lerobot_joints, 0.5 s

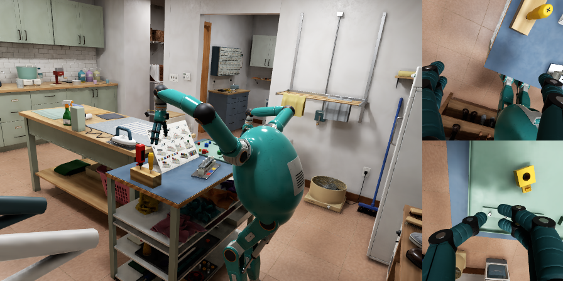R joints 98 119 -87 107 106 -77 -2, 367 -528 931, 0 1 -100, 98 18 0, 14, tips 0 -16 146, 12 15 147, -12 15 146. L joints 24 136 7 90 -45 96 -58, 398 425 1157, 0 -1 -100, 35 -94 1, 126, tips 0 75 145, 12 -74 147, -12 -74 147. Torso joints 421. Base. Camera -586 1471 1597, 52 -80 -29, -83 -56 7
{"right_j1.pos": 98.1, "right_j2.pos": 118.7, "right_j3.pos": -87.3, "right_j4.pos": 106.9, "right_j5.pos": 106.1, "right_j6.pos": -77.0, "right_j7.pos": -2.2, "right_grip.pos": 11, "right_thumb_x.pos": 0.0, "right_thumb_y.pos": -16.5, "right_thumb_z.pos": 145.6, "right_index_x.pos": 11.5, "right_index_y.pos": 15.0, "right_index_z.pos": 146.6, "right_middle_x.pos": -11.5, "right_middle_y.pos": 15.1, "right_middle_z.pos": 146.2, "left_j1.pos": 23.7, "left_j2.pos": 135.5, "left_j3.pos": 6.9, "left_j4.pos": 90.1, "left_j5.pos": -45.1, "left_j6.pos": 95.9, "left_j7.pos": -57.9, "left_grip.pos": 100, "left_thumb_x.pos": 0.0, "left_thumb_y.pos": 75.1, "left_thumb_z.pos": 145.4, "left_index_x.pos": 11.5, "left_index_y.pos": -74.1, "left_index_z.pos": 146.5, "left_middle_x.pos": -11.5, "left_middle_y.pos": -74.1, "left_middle_z.pos": 146.5, "t1.pos": 421.3, "forward.pos": 0.0, "left.pos": 0.0, "turn_left.pos": 0.0}

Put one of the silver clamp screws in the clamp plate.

{"right_j1.pos": 94.8, "right_j2.pos": 118.1, "right_j3.pos": -90.2, "right_j4.pos": 102.0, "right_j5.pos": 106.4, "right_j6.pos": -72.3, "right_j7.pos": 2.8, "right_grip.pos": 12, "right_thumb_x.pos": 0.0, "right_thumb_y.pos": -16.6, "right_thumb_z.pos": 145.3, "right_index_x.pos": 11.5, "right_index_y.pos": 15.2, "right_index_z.pos": 146.3, "right_middle_x.pos": -11.5, "right_middle_y.pos": 15.1, "right_middle_z.pos": 146.3, "left_j1.pos": 23.6, "left_j2.pos": 135.5, "left_j3.pos": 6.9, "left_j4.pos": 90.2, "left_j5.pos": -45.1, "left_j6.pos": 95.9, "left_j7.pos": -57.9, "left_grip.pos": 100, "left_thumb_x.pos": 0.0, "left_thumb_y.pos": 75.1, "left_thumb_z.pos": 145.4, "left_index_x.pos": 11.5, "left_index_y.pos": -74.1, "left_index_z.pos": 146.5, "left_middle_x.pos": -11.5, "left_middle_y.pos": -74.1, "left_middle_z.pos": 146.5, "t1.pos": 421.4, "forward.pos": 0.0, "left.pos": 0.0, "turn_left.pos": 0.0}
